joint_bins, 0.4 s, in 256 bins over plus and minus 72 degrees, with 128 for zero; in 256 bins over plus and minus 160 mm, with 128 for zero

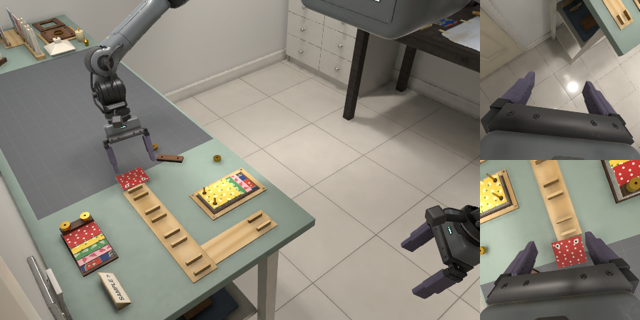R joints 36 53 -61 64 -58 8 -173, 447 -374 83, 6 45 -89, 99 -16 -2, 94. L joints -43 100 -39 129 17 -15 -132, 199 348 173, 36 -32 -88, -69 -73 -1, 94. Torso joints 638. Base. Camera 730 524 830, -45 -62 -64, -80 60 -2

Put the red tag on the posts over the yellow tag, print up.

153 120 78 108 145 159 129 255 128 128 128 128 128 128 128 255 128 128 128 128
